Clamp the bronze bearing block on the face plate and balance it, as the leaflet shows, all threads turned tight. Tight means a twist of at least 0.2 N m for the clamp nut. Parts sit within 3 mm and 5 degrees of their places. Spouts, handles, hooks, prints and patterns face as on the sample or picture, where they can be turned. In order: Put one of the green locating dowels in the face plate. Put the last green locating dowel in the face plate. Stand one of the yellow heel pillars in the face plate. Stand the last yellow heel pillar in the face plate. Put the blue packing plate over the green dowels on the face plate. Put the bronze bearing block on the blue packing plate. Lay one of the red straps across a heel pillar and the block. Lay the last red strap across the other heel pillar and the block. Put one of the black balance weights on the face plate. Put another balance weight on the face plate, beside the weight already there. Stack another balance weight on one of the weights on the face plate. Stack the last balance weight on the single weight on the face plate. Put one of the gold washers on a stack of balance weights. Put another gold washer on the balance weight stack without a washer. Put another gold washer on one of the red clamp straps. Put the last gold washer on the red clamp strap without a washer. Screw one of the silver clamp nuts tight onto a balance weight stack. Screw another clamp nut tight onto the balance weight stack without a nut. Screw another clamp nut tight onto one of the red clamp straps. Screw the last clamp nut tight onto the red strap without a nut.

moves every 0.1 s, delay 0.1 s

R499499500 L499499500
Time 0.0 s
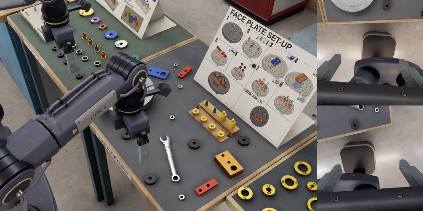C545 R480686405500600500546500411110e428632346 L429674476500600500546500411110e352631480

B500500497
L499500499 B502501489
R499500499 L499500499 B504502478
B506504467
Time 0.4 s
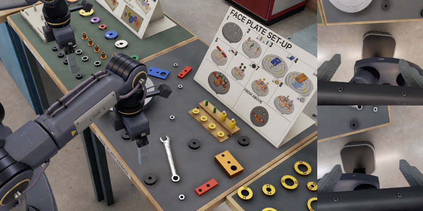C545 R480686402500600500543500410110e427632345 L431674474500600500543500410110e355631481

B507504457
B509505447
B511506439
B512507433
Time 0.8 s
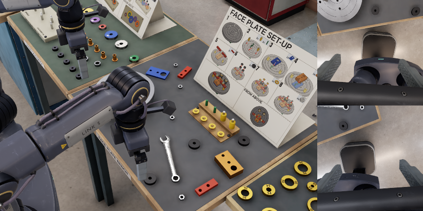C545 R481686389500600500529500404110e420632340 L444674468500600500529500404110e369631486

B512507427
B513507423
B514507420
B514507418
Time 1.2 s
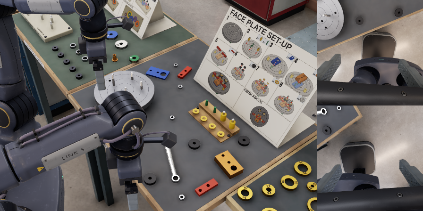C545 R479686372500600500510500400110e412632337 L458674456500600500510500401110e386631489

B514507420
B514507422
B513507424
B512507429
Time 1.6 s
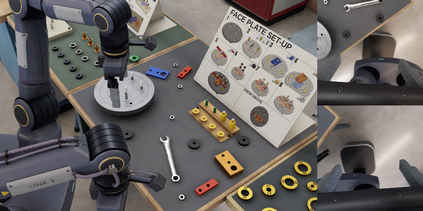C545 R473686352500600500486500401110e399632334 L472674439500600500487500401110e409631487

B511506437
B510505444
B508504454
B506503464
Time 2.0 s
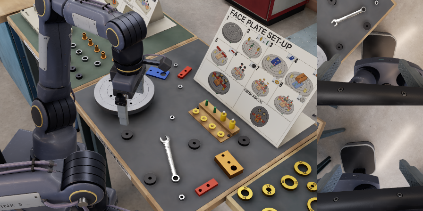C545 R464686337500600500467500405110e386632334 L480674423500600500468500405110e431631481

B504503475
B502502485
R499499501
hold
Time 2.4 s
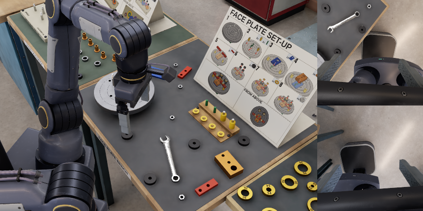C545 R462686333500600500463500407110e383632334 L482674418500600500463500407110e435631479

hold
hold
L501492503
L504487508500500500460
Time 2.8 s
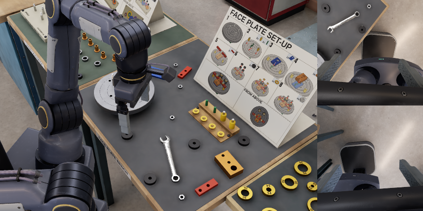C545 R462686333500600500463500407110e384632334 L482673419500600500463500407110e435631479

L512497517500500500460
L520511526500500500460
L526523534
L530530539500501500460
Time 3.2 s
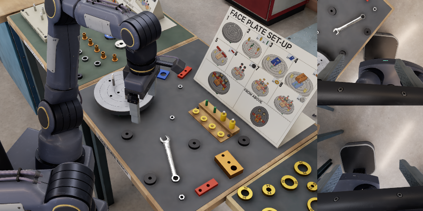C545 R462686333500600500463500407110e384632334 L489675426499600500463500407088e435631480

L531532541500501499460
L532533541500501499460
L532533540500501499471
L531532540
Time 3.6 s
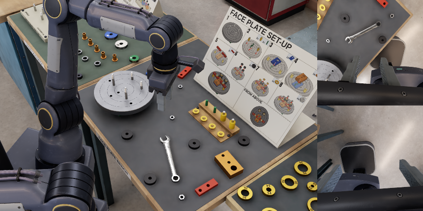C545 R462686333500600500463500407110e384632334 L504690445500600500461499408024e435631482

L531532540
L531533541
L532533540
L532533540501501500500
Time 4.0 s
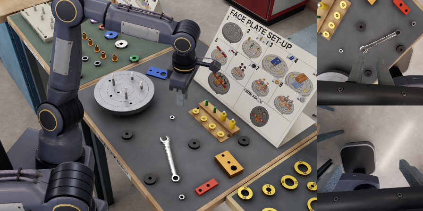C545 R462686333500600500463500407110e383632334 L518705462500600500461499408023e443632479

L532532540
L532532539
L532532539500500499500
L532532540500501499500
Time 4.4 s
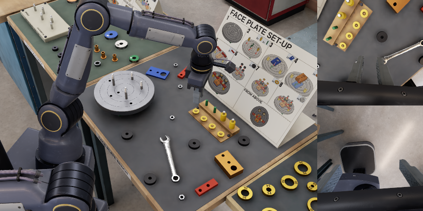C545 R462686333500600500463500407110e383632334 L530717477499600500460500408023e453636476

L532532540
L531532538
L526532531
L519532524
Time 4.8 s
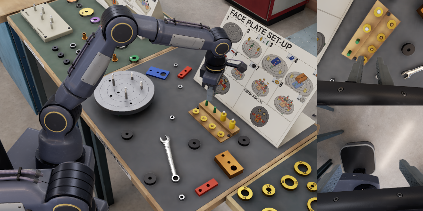C545 R462686333500600500463500407110e383632334 L544731494499600500459500409023e469645477

L511528513
L505524505
L501513500
hold
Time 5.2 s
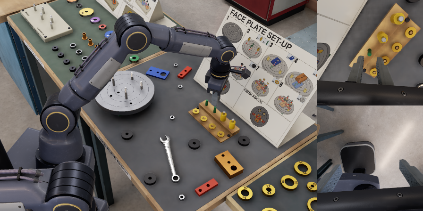C545 R462686333500600500463500407110e383632334 L548743499500600500459500409023e478654480

hold
hold
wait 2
L498497500
hold
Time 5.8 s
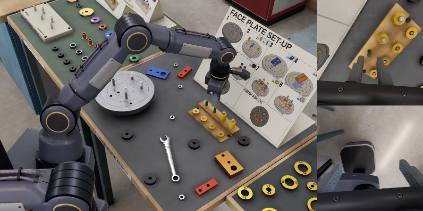C545 R462686333500600500463500407110e383632334 L548743499500600500459500409023e478654479

hold
hold
L500507500
L500514500
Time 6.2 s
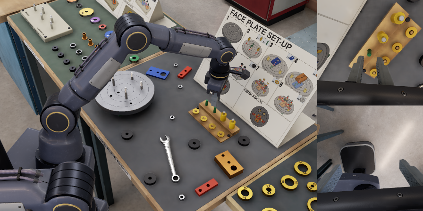C545 R462686333500600500463500407110e383632334 L548743499500600500459500409023e478654480

L500519500
L499519500
L499516500
L499511500
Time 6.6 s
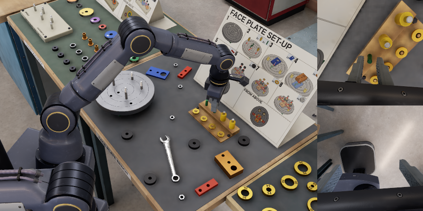C545 R462686333500600500463500407110e383632334 L548751499500600500459500409023e481657480

L499505500
L499501500
hold
L499499500500500500476
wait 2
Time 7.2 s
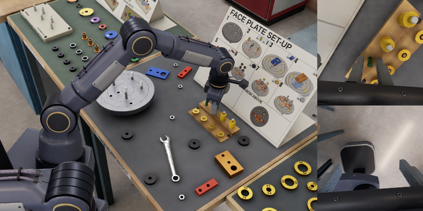C545 R462686333500600500463500407110e383632334 L548753499500600500459500409023e482658480

hold
hold
hold
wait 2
L499487499
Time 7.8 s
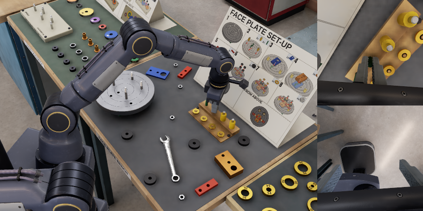C545 R462686333500600500463500407110e383632334 L548753499500600500459500409008e482658480

L497474500
L490459501
L481453503
L465458506
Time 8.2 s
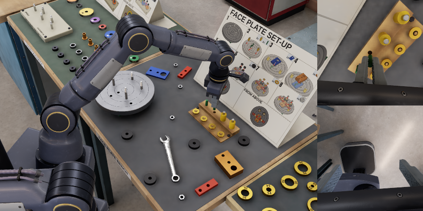C545 R462686333500600500463500407110e383632334 L547744499500600500459500409008e478653480

L452471510
L444479511
L441483511
L440485511
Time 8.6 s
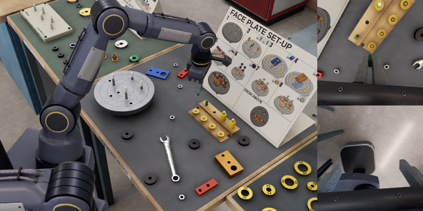C545 R462686333500600500463500407110e383632334 L529730503500600500459500409008e460641482

L440485512
L441485512
L439485512
L440485512
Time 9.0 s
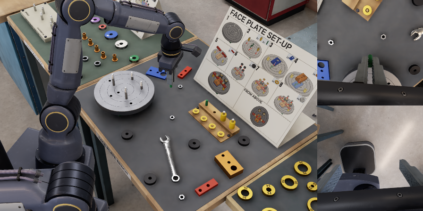C545 R462686333500600500463500407110e384632334 L502723509500600500459500409008e431632485

L440485512
L442485511
L440486512
L446493511
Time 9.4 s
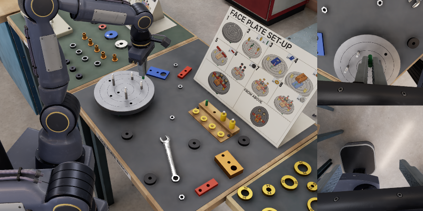C545 R462686333500600500463500407110e384632334 L477717513500600500459500409008e407632483

L454501509
L469512506
L481520504
L491525502
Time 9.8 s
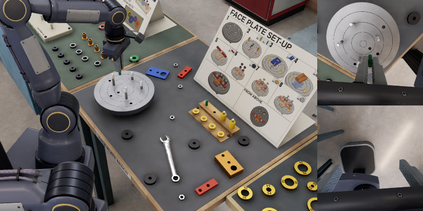C545 R461686333500600500463500407110e384632334 L461718517500600500459500409008e397633480

L496527501
L499527500
L500528500
L500526500
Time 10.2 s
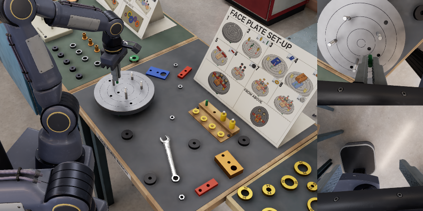C545 R462686333500600500463500407110e384632334 L458731517500600500459500409008e404632481

L499521500
L499513500
hold
hold
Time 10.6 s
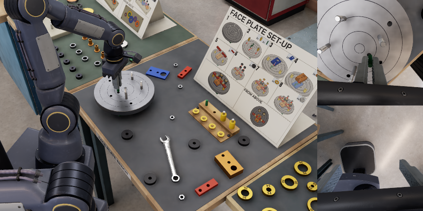C545 R462686333500600500463500407110e384632334 L459739517500600500459500409008e409631482

hold
L499502501
L499505502
L499507501
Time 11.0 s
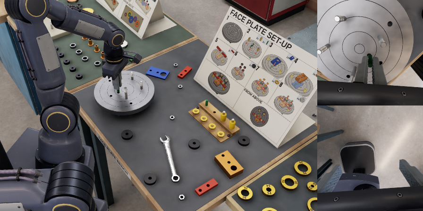C545 R462686333500600500463500407110e384632334 L458740518500600500459500409008e410631483

L499506500
L499504500
hold
hold
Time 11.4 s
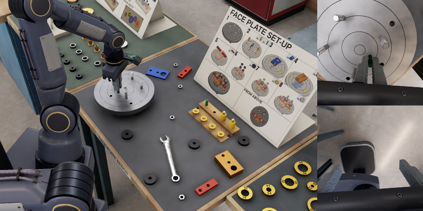C545 R462686333500600500463500407110e384632334 L458741518500600500459500409008e411631483

L499505500
L499507500500501500510
L499506500500501500509
hold
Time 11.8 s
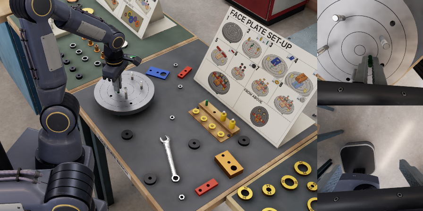C545 R461686333500600500463500407110e384632334 L458742518500600500459500409012e412631483

hold
L500498499
L499492499
L499486500
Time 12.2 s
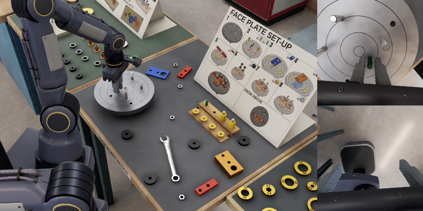C545 R462686333500600500463500407110e384632334 L458742518500600500459500409017e412631483

L499483500
L499483500
L500489500
hold
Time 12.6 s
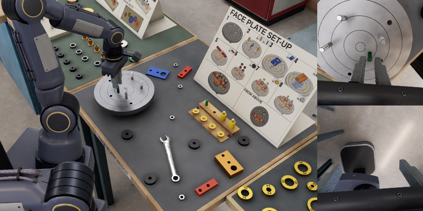C545 R462686333500600500463500407110e384632334 L458736518500600500459500409017e406631482

hold
L499500500500500500483
hold
hold
hold
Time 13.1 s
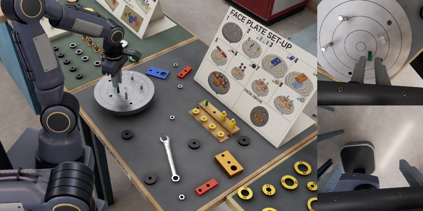C545 R462686333500600500463500407110e384632334 L458736518500600500459500409017e406631482

hold
hold
hold
L499502500
L499505500
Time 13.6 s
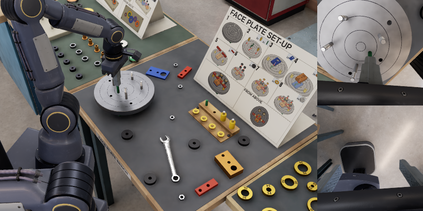C545 R462686333500600500463500407110e384632334 L458736518500600500459500409000e406631482

L499508500
L500508500
L499509500
L499513500
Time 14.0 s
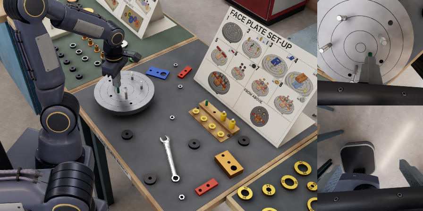C545 R461686333500600500463500407110e384632334 L458738518500600501459501409000e408631482

L499515500
L499516499
hold
L499513499
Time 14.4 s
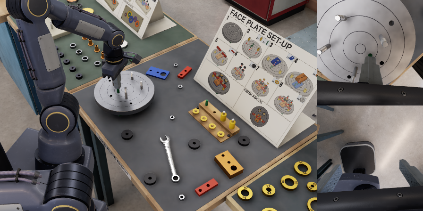C545 R461686333500600500463500407110e384632334 L458740518501600501459501409000e410631483

hold
hold
L500501499
L500488499
L503467500499499500500
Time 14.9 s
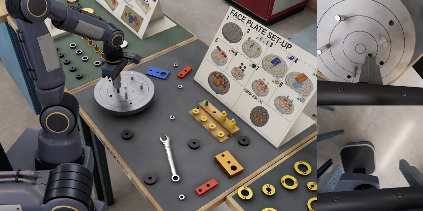C545 R462686333500600500463500407110e384632334 L458739518500600500459500409000e408632482

L507452499500497500523
L521459497500494500500
L537477495500491500500
L552494494500488500500
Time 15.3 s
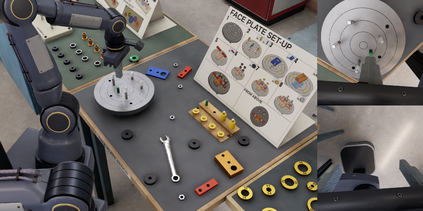C545 R461685333500600500463500407110e384632334 L462725517500600500463500407000e402632481

L557504494500487500500
L560509493500486500500
L560510493500486499500
L561510493500486499500
